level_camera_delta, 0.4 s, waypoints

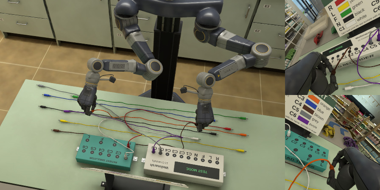R -242 1272 859, 0 98 -19, -35 -18 -92, 1, tips 18 35 107, 19 57 108, 7 45 63, -10 43 56, -22 42 50. L 275 1280 786, -7 100 -6, -7 5 100, 2, tips 17 -35 106, 19 -57 108, 7 -45 62, -10 -43 55, -22 -42 50. Base. Camera 1427, 1 80 61, 100 -1 0

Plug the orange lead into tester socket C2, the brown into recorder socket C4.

R557505454489503468499t501509495i501491495m500500499r500500500l500500500 L442497492499501533499t501492496i501508495m500500500r500500500l500500500 B500500500
